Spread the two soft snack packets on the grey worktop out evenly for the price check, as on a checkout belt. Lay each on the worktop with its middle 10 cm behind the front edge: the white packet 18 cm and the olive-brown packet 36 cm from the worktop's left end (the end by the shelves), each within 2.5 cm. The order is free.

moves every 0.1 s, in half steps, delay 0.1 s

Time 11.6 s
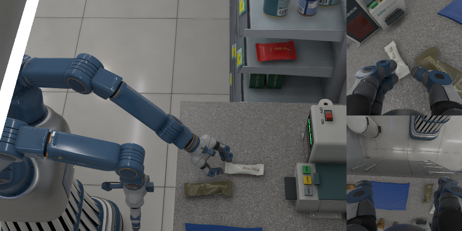C554 R463863440500600500505500600115t500428616i515570617m485570617e388798450 L527902496574565480450532420021t500522615i515479617m485478617e425831534

L514500518t500496499i500504499m500503499
Lt500501501i500499501m500500501
hold
Li500498501
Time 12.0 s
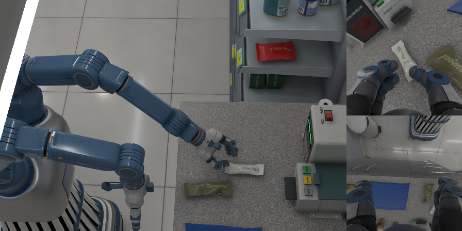C554 R463863440500600500505500600115t500428616i515570617m485570617e388798450 L530902499574564480450532420018t500520615i515480617m485480617e426832536

L502500499t500498500i500502500m500502500
L514502495t500495500i500505500m500505500
L525502490
L539504485t500499500i500501500m500501500
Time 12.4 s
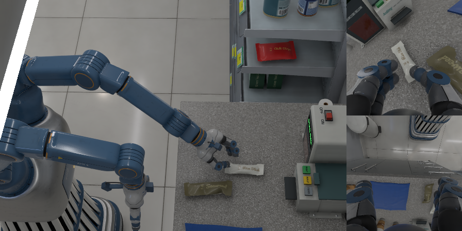C554 R463863440500600500505500600115t500428616i515570617m485570617e388798450 L532902498574564480450532420016t500519616i515481618m485481617e428836537

L545508485t500497499i500503499m500503499
L542516488t500499499i500501499m500501499
L534524490500498500500t500496499i500504499m500503499
L520530493t500495498i500505498m500505498
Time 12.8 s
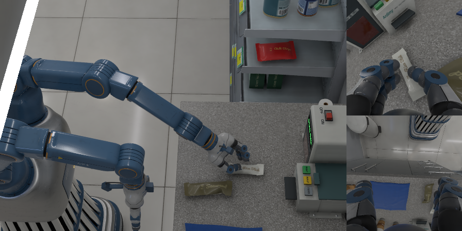C554 R464863440500600500505500600115t500428616i515570617m485570617e388798450 L542905496574565480450532420011t500517615i515484617m485483617e434853538

L512528495t500494497i500506498m500506498
L504520499t500502501i500499501m500500501
L500512500
L493506502
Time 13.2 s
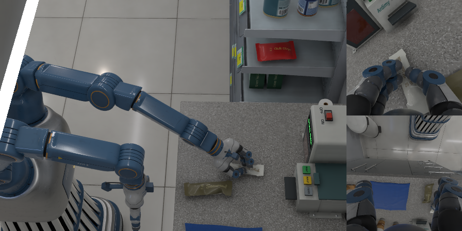C554 R464863440500600500505500600115t500428616i515570617m485570617e388798450 L544911495574565481450532419004t500514614i515487616m485487616e435860537

L487502511t500503502m500498501
L478500521
L469502531500498500500t500502501
L459500539m499499501
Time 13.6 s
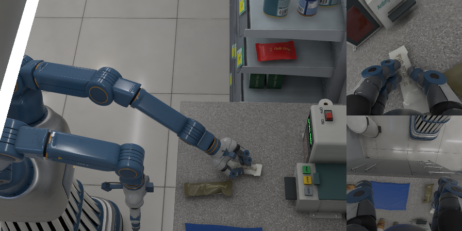C554 R464863440500600500505500600115t500428616i515570617m485570617e388798450 L540911498574564481451532419009t500517616i515485617m486485617e433848538

L451500545500498500500
L443502553500496500500m498499501
L438502558m498499500
L442500557500496502500
